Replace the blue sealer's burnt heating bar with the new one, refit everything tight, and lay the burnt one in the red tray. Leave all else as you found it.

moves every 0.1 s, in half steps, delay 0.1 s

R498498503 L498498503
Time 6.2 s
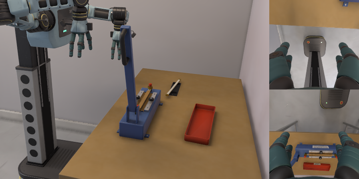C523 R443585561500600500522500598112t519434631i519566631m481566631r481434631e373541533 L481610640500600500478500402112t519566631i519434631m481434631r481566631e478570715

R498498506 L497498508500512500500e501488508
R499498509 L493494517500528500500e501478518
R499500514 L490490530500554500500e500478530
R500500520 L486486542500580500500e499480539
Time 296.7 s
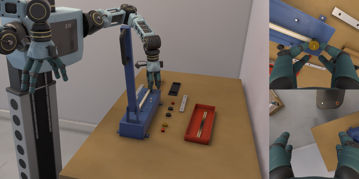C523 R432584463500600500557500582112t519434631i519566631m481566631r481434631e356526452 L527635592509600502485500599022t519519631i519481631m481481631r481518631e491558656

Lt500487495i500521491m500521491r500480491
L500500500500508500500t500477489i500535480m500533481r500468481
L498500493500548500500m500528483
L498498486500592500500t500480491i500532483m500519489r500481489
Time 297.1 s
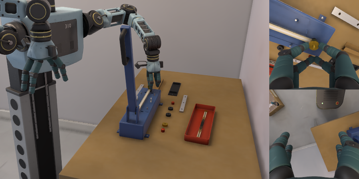C523 R432584463500600500557500582112t519434631i519566631m481566631r481434631e356526452 L527636591509600501488500599017t519516630i519483630m481495626r481505626e491558656

L493498482500624500500t500482493i500529486m500516492r500484492
L490498483500636500500t500483493i500527487m500514492r500486493
L486498485500638500500t500484494i500525489m500513494r500487494
L482498487500640500500t500486495i500523490m500511495r500489495
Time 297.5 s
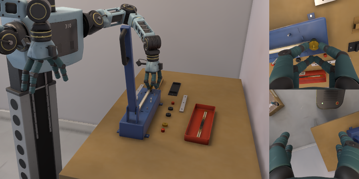C523 R432584463500600500557500582112t519434631i519566631m481566631r481434631e356526452 L527636588507600495557500582018t519516630i519483631m481495627r481506627e491558656

L480498490500640500500t500487495i500522491m500509495r500491495
L478498493500640500500t500488496i500520492m500508496r500492496
L478498499500638500500t500489496i500518493m500506497r500494497
L478498503500638500500i500517494m500505498r500495498
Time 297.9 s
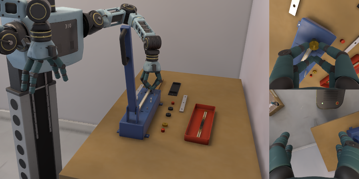C523 R432584463500600500557500582112t519434631i519566631m481566631r481434631e356526452 L524636586501600492599500512018t519517630i519483631m481494628r481506627e491557656

L480500507500640500500t500490497i500516494m500504498
L480500510500640500500r500496498
L482500514500640500500t500491497i500515494m500503498
L486500519500638500500i500514495r500497499
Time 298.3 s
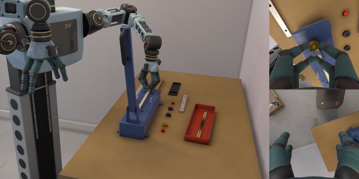C523 R432584463500600500557500582112t519434631i519566631m481566631r481434631e356526452 L520636587494600494575500433019t519517631i519482631m481494628r481506628e491558656

L490498520500638500500t500492497m500502499r500498499
L493498522500640500500
L499498522500640500500t500491497m500503499r500497499
L502500521500640500500e502510501
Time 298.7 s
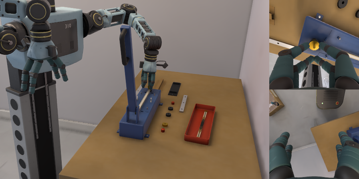C523 R432584463500600500557500582112t519434631i519566631m481566631r481434631e356526452 L518636591491600500500500400019t519518631i519483631m481493628r481507628e491558656

L507500520500638500500t500490497i500515495m500505498r500495498
L510498517500638500500
L514498515500638500500
L516498512500640500500i500514495m500504498r500497498
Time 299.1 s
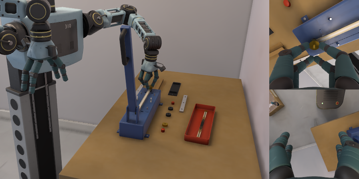C523 R432584463500600500557500583112t519434631i519566631m481566631r481434631e356526452 L520636594494600506425500434019t519517631i519483631m481493628r481506628e491558656

L518500506501640498500t500491497i500513495m500503499r500498499
L518500503501640498500t500492497m500502499
L518498499500638500500i500512495r500499499
L518498496500638500500i500512496
